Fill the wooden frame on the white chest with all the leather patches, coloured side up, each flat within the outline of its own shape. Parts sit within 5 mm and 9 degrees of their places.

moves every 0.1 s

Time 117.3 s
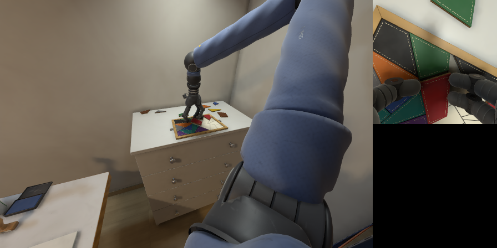C532 R509603427501600502574498567040t500468659i515530660m485531660e587466364 E449532

R500503499
R500503498
R499503498
hold
R498499498
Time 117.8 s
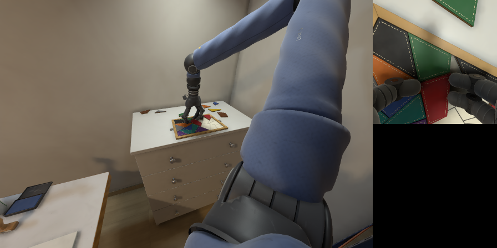C532 R509606427501600502574498567040t500468659i515530660m485531660e587467365 E449532

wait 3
Rt500504498i500497499m500497499
Rt500501500i500499500m500499500
Rt500499500i500501500m500501500
Rt500497500i500503500m500503500
Rt500496500i500504500m500504500
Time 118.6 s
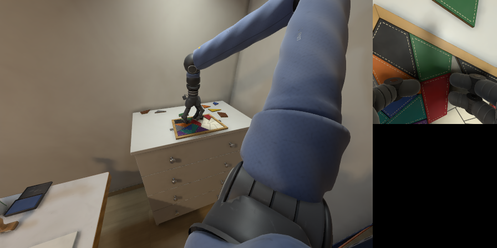C532 R509605427501600502574498567044t500466659i515532661m485532660e587467365 E449532

Rm500503500
Rt500499500
hold
R500497498
R500494498
R502489501500503500500
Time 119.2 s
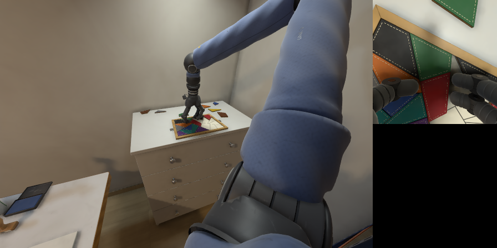C532 R509604427501600502574498567048t500464659i515534661m485534660e587467365 E449532

R506486506500511500500
R513486513500522500500t500500499
R520491522500534500500
R526497528500543500500
R527499530500546500500
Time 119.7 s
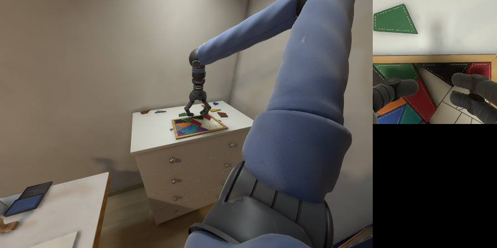C532 R518601438501600500599499517048t500464658i515534661m485534660e591470365 E449532

R528498530500546500500
R528498529500546499500
R528498529501547499500
R527498530501547499500
R527498530501546499500
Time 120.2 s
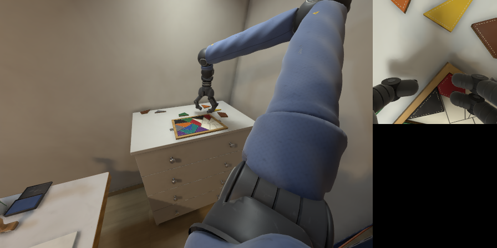C532 R533600455501600499577499437048t500464658i515534661m485534660e597480370 E449532

R527500530500546499500
R528503530500547499500e497514512
R528507530501547499500e495513513
R525508527501543499500e498518514
R521509521501535500500e496515513
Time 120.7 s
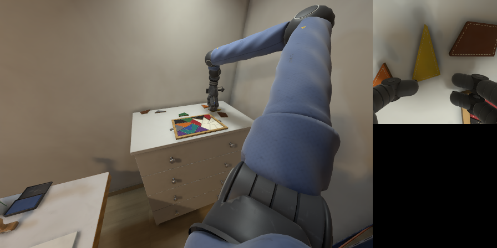C532 R547604471500600498505498400048t500464658i515534661m485534660e597488376 E449532

R515508515501525500500e492505509
R508503508501514499500
R503500502501506499500
hold
hold
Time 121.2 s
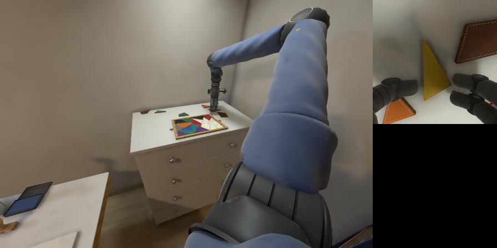C532 R550607474501600498486499401048t500464658i515534661m485534660e596489377 E449532

hold
R500502499t500500501
R500505499t500502501i500499500m500499500
Rt500503500i500498499m500497500
Rt500501500i500500499m500499500
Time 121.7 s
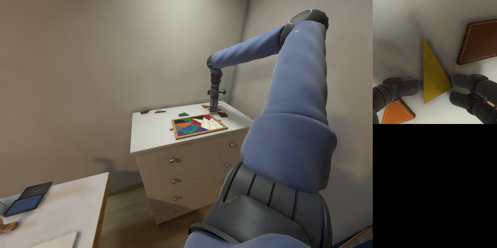C532 R550609474501600499487499401045t500466659i515533660m485533660e596490378 E449532

R500498498t500502499i500498499m500498499
Rt500502500i500499500m500499500
Rt500505500i500497500m500497500
Rt500506500i500490500m500490500
Ri500495500m500495500
Rt500503500i500495500m500495500
